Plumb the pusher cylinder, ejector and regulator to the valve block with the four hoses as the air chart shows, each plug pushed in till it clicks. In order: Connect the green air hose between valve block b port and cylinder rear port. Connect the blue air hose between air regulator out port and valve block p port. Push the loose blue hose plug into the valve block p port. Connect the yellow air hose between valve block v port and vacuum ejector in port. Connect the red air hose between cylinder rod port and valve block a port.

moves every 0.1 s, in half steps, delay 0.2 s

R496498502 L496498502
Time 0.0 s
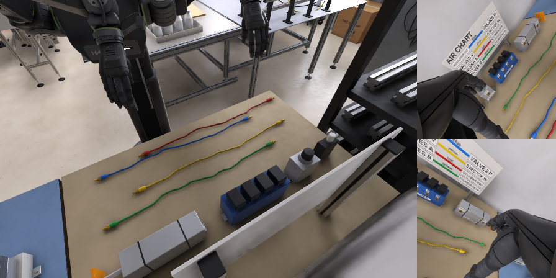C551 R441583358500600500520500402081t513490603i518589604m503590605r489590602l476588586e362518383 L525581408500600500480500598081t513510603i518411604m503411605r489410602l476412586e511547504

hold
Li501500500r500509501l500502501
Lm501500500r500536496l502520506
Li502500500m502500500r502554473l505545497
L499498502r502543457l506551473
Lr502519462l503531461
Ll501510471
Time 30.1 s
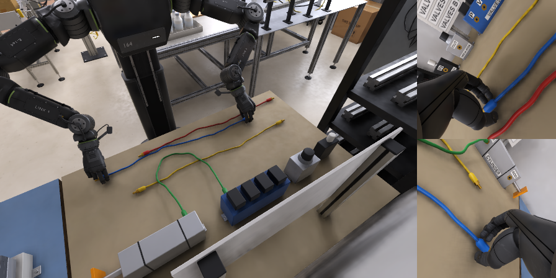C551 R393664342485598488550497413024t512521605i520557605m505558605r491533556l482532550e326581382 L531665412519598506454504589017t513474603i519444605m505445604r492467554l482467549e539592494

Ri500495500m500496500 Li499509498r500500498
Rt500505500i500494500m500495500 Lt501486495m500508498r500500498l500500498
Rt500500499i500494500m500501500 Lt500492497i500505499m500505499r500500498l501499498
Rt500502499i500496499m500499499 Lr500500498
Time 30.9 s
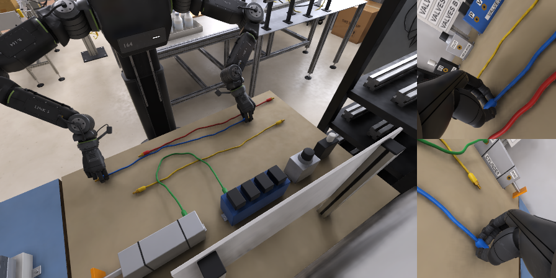C551 R393664342485598488550496413012t512528604i520552606m505552605r491533556l482532550e326581382 L531665412519598506454504589010t513470603i520447604m505448604r492467549l482466544e539592495

Rm500489495r500500498l501500498 Lt501487496i499507498m499507498r500499499l500499499
Rr500500498 Lt501484494i499508497m499508497
R499490502i498488496r500500498l500500498 L499490502t502482493i499509497m499509496
R499472502 L499470502r499499499
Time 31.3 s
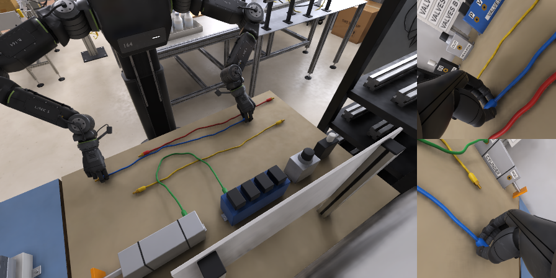C551 R393664342485598488550496413009t512530604i520551605m505551605r491533552l483533547e326581382 L531665412519598506454504589010t513471603i520448605m505448605r492465548l482465543e539591495

R505440503r500500498l500500498 L497440501t501489496i499506498m500506497e509470508
R514410508 L496408500m500505498e511458509
R529386514500488500500r500501498l500501498 L489388496500514500500r500499500
R545376522500464500500 L483376493500536500500t501486495i499507498m500506498
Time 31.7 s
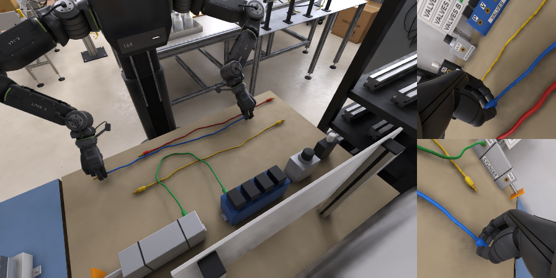C551 R394659342485598488550497413009t512530604i520551606m506551605r492533550l482533545e325579383 L531659412519598506454504589010t513471603i520448605m505449604r491464547l482465543e540590495

R559382530500442500500 L478382487500558500500t502484494i499508497m500508497
R567396532500428500500 L476394486500570500500t502482493i499509497m500509496
R574412536500424500500r500501499l500501499 L472412484500576500500
R580426538500422500500e516478481 L471424483499578502500t502481493i499510497m500510496
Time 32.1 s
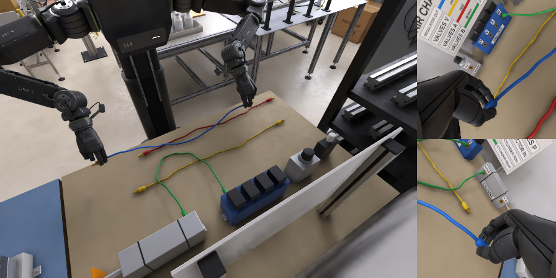C551 R401639346488598485567497425009t512529605i520551606m506551605r492534549l482534544e321573385 L528639410520598502473504596009t513470603i519448605m505449605r491464547l482465543e542581500

R588434540501420498500e529480471 L468434479499578502500
R594442541501420498500e542480460 L466442478499578502500
R603450546499422497500r500501499l500501500e559482451 L464450474499578502500
R614456550499422497500 L461456472499578502500
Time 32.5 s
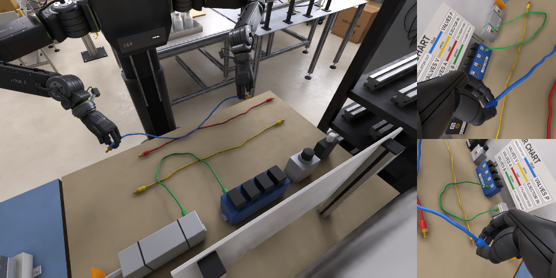C551 R415627352495598481592497462009t512529605i520551606m506551605r492535548l482534543e323570383 L523627407519598494517503598009t513470604i520448605m506449605r491464547l482465543e542575503

R627464556501422498500 L455462469499576502500
R639470560501424498500 L452470467497574501500
R646478562501430498500 L450478464499568502500
R651486567501438498500 L448484463499560502500
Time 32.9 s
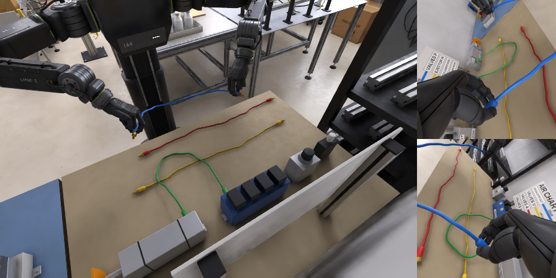C551 R435620359504598481600497506009t512529605i520551606m506551605r492536547l481535543e334567374 L517620402514598487558502582009t513470604i520448605m506449605r491464547l482465543e543572498

R647494565501448498500e655498461 L447492464499550502500e496506431
R639498563501458498500e648500473 L449498468499542502500e494504434
R618502555499470497500e627504484 L456502472498530499500
R594504546499478497500e604508493 L464502479498522499500
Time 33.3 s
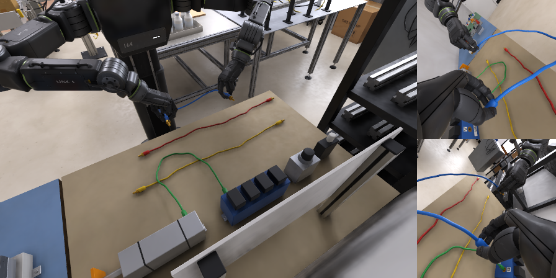C551 R460618369510598484592497540009t512529605i520551606m506551605r492536547l481535543e358566365 L508618395508598483582503557009t513470604i520448605m506449605r491464547l482465543e543573487

R562504532 L473502487
R534502517 L485500494500506500500t501488495i498507498m499507497
L492500498
hold
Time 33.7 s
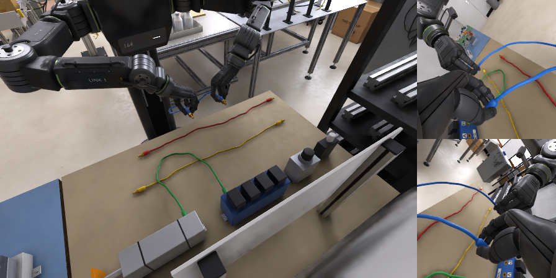C551 R475619376512598485586497551009t512529605i520551606m506551605r492536547l481535543e376567363 L503619392506598481588503547009t513470604i520448605m506449605r491464547l482465543e542574480

hold
hold
hold
hold
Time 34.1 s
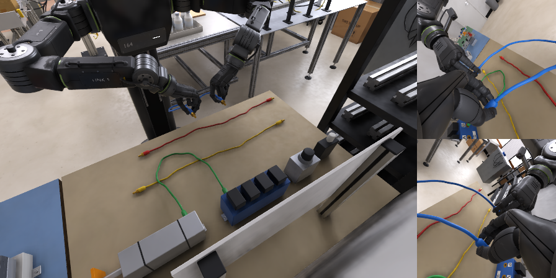C551 R476619377513598485586497551009t512529605i520551606m506551605r492536547l481535543e378567363 L502619391506598481588503546010t513471604i519448605m506449605r491464547l482465543e542574479

hold
R495500501
hold
hold
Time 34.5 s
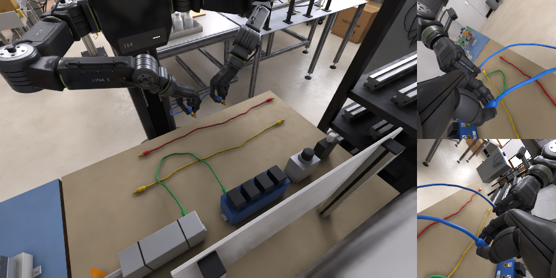C551 R476619377513598485586496551009t512529605i520551606m506551605r492536547l481535543e378567363 L502619391506598481588503547010t513471603i519448605m506449605r491464547l482465543e542574479

hold
R499498502
hold
hold
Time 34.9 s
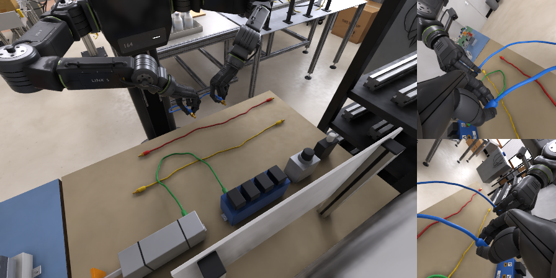C551 R476619377513598485586496551009t512529605i520551606m506551605r492536547l481535543e378567363 L502619391506598481588503547010t513471603i519448605m506449605r491464547l482465543e542574479

B504504500
B513512500
B524521500
B533529501
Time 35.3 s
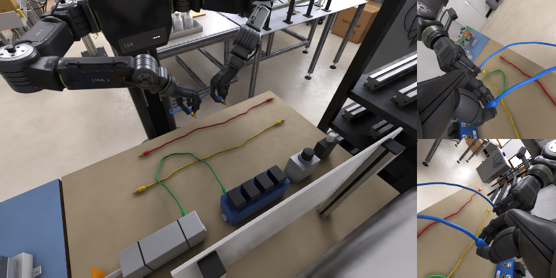C551 R476618376513598485586496551009t512529605i520551606m506551605r492536547l481535543e379567363 L503618391506598481588503547010t513471603i519448605m506449605r491464547l482465543e542574479

B540535501
B544538501
B545539500
B543538500
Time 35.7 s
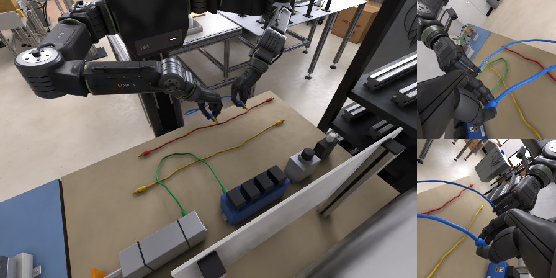C551 R497619369513598485586496551009t512529605i520551606m506551605r492536547l481535543e396567357 L524619384506598482588503547010t513471603i519448605m506449605r491464547l482465543e559574473

B538533501
B530527501
B521519500
B510509500
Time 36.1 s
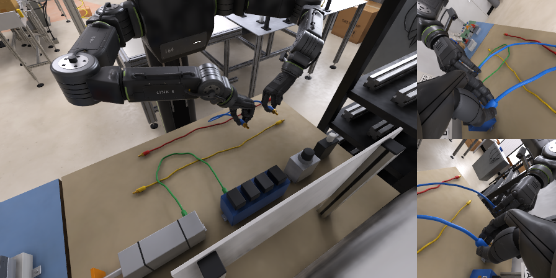C551 R520619362512598485586497551009t512529605i520551606m506551605r492536547l481535543e419567349 L547619377506598482588504547010t513471603i519448605m506449605r491464547l482465543e583574466

Ri499489496m499488495
hold
hold
hold
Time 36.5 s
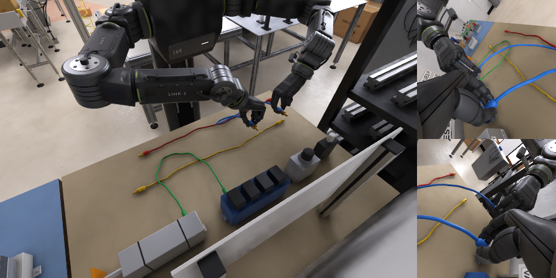C551 R524619361513598485586496551009t512529605i520551606m506551605r492536547l481535543e426567347 L551619376506598481588503547010t513471603i519448605m506449605r491464547l482465543e590574464

hold
hold
hold
hold
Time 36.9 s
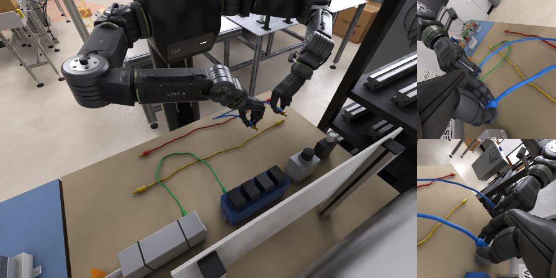C551 R525619361513598485586497551009t512529605i521551605m506551605r492536547l481535543e426567347 L551619375506598482588504547010t513471603i519448605m506449605r491464547l482465543e590574464

R499514497 L499514497
R504534489 L504534489
R511560481 L509560480
R513576475 L513576475
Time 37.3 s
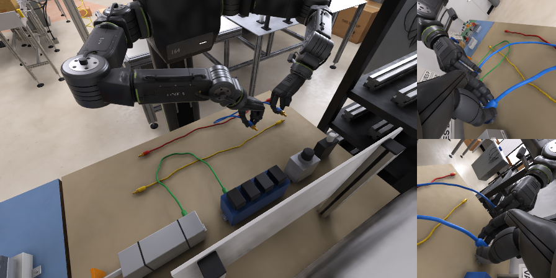C551 R524620361513598485586496551009t512529605i521551605m506551605r492536547l481535543e426567347 L551620375506598481588503547010t513471603i519448605m506449605r491464547l482465543e590574463

R514592473 L515592471t501486495
R515600471t504522491m498488494e527556509 L513598470t501484494i500508497m499508496
R514598473 L513598475t502482493i499509497m499509496
R511588477 L511590477498500499500t502481493m499510496
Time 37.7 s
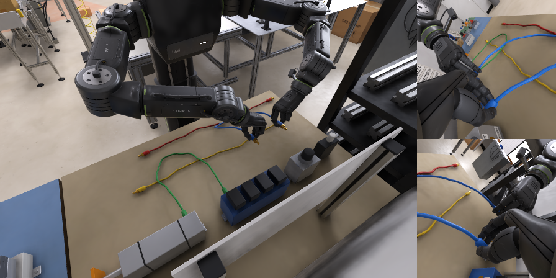C551 R527633356513598486586496551009t512529605i521551605m506551605r492536547l481535543e429574347 L553633371506598482588504547010t513471603i519448605m506449605r491464547l482465543e588580460

R508572482 L508572482e484532472
R504554489 L505554487
R501532494 L501532494
hold
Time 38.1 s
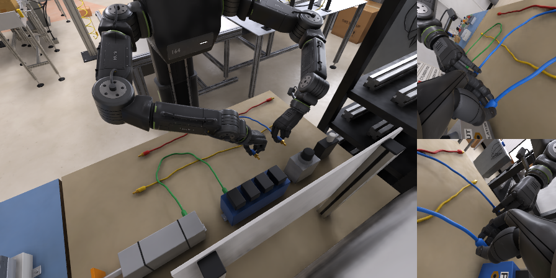C551 R529648352513598486586496551009t513529605i521551605m505550605r492536547l481535543e433583349 L556648367506598482588504547009t513470604i519448605m505449605r491464547l482465543e585587455

Lt501488496i500507498m500507497
R499500502
L499498502
Lt501487495i499506498
